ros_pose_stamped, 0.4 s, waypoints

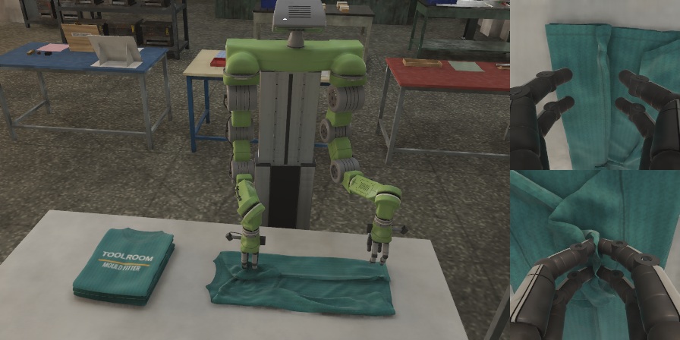R 426 -159 54, 0 0 -100, -99 12 0, 0, tips 18 -3 147, 18 7 147, -18 8 148, -18 -7 148. L 438 297 114, 0 -1 -100, 99 -12 0, 50, tips 18 33 146, 18 -33 147, -18 -33 146, -18 33 146. Base. Camera 1594 -169 1160, -86 2 -51, 1 100 1
right_pose: {position: {x: 0.4258, y: -0.1591, z: 0.0541}, orientation: {x: 0.663, y: -0.748, z: -0.001, w: 0.002}}
right_gripper: {position: 0.0000}
right_thumb: {thumb_x: 0.0182, thumb_y: -0.0034, thumb_z: 0.1469}
right_index: {index_x: 0.0184, index_y: 0.0071, index_z: 0.1468}
right_middle: {middle_x: -0.0184, middle_y: 0.0077, middle_z: 0.1483}
right_ring: {ring_x: -0.0184, ring_y: -0.0072, ring_z: 0.1480}
left_pose: {position: {x: 0.4384, y: 0.2966, z: 0.1136}, orientation: {x: 0.748, y: 0.664, z: -0.002, w: 0.002}}
left_gripper: {position: 0.0495}
left_thumb: {thumb_x: 0.0181, thumb_y: 0.0329, thumb_z: 0.1465}
left_index: {index_x: 0.0184, index_y: -0.0327, index_z: 0.1465}
left_middle: {middle_x: -0.0184, middle_y: -0.0327, middle_z: 0.1464}
left_ring: {ring_x: -0.0184, ring_y: 0.0330, ring_z: 0.1463}
base: {forward: 0.0000, left: 0.0000, turn_left: 0.000}

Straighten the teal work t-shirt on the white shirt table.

right_pose: {position: {x: 0.4548, y: -0.1558, z: 0.0696}, orientation: {x: 0.663, y: -0.748, z: -0.001, w: 0.002}}
right_gripper: {position: 0.0004}
right_thumb: {thumb_x: 0.0184, thumb_y: 0.0322, thumb_z: 0.1203}
right_index: {index_x: 0.0184, index_y: -0.0407, index_z: 0.1060}
right_middle: {middle_x: -0.0184, middle_y: -0.0429, middle_z: 0.1039}
right_ring: {ring_x: -0.0184, ring_y: 0.0417, ring_z: 0.1051}
left_gripper: {position: 0.0497}
left_thumb: {thumb_x: 0.0181, thumb_y: 0.0329, thumb_z: 0.1464}
left_index: {index_x: 0.0184, index_y: -0.0327, index_z: 0.1463}
left_middle: {middle_x: -0.0184, middle_y: -0.0327, middle_z: 0.1461}
left_ring: {ring_x: -0.0184, ring_y: 0.0327, ring_z: 0.1458}
base: {forward: 0.0001, left: 0.0000, turn_left: 0.000}
